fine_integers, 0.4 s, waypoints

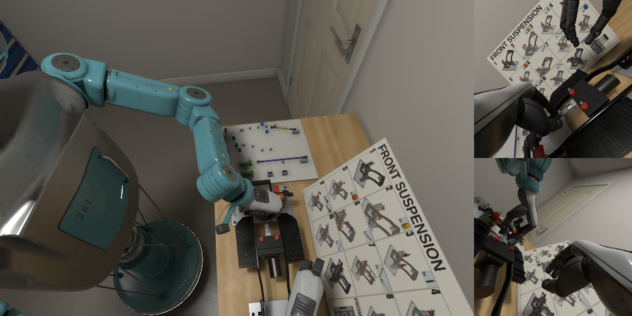R 631 -145 145, 35 45 -82, 29 79 55, 12, tips 15 33 124, 21 60 125, 4 60 125. L 540 1 96, 0 -1 -100, -99 -13 0, 0, tips 15 -38 124, 16 -57 125, 7 -45 62. Base. Camera 507 -228 732, -7 55 -83, 100 4 -6
63089,-14452,14507,5528,27160,7702,1209,1480,3282,12427,2145,5968,12514,412,6014,12500,54010,140,9587,23515,-20708,148,0,1521,-3787,12405,1598,-5718,12479,691,-4522,6235,0,0,0

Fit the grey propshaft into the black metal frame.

63092,-14452,14506,5529,27161,7701,1189,1497,3286,12377,2150,5988,12520,413,6033,12509,54017,147,9579,23516,-20709,148,265,1511,-3529,12413,1591,-5966,12489,685,-4468,6291,23,13,0
